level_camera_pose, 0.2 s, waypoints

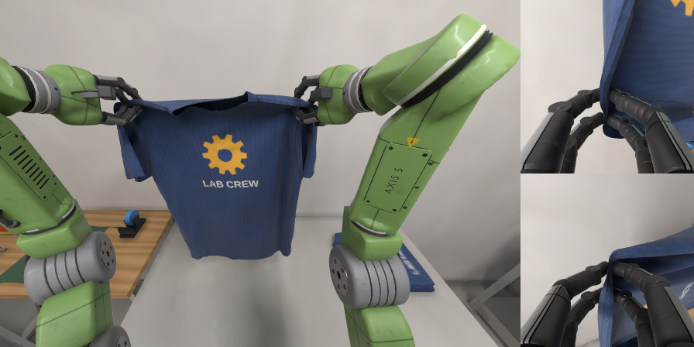R 99 89 435, -33 30 90, 0 95 -31, 0, tips 19 -3 147, 18 10 147, -18 5 147, -18 -6 145. L -295 90 435, 16 30 94, 1 95 -31, 0, tips 19 6 148, 18 -9 148, -18 -9 149, -18 6 147. Base. Head 0 32. Camera 821, 0 53 85, 100 0 0
R525522359467530590500595469000t500500500i500500500m500500500r500500500 L426522359516530594501595469000t500500500i500500500m500500500r500500500 B500500500 E500500

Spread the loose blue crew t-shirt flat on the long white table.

R525513359467531589500595468000t500531476i500456467m500456464r500540469 L426513358517531594500595468000t500465475i500547463m500548462r500455465
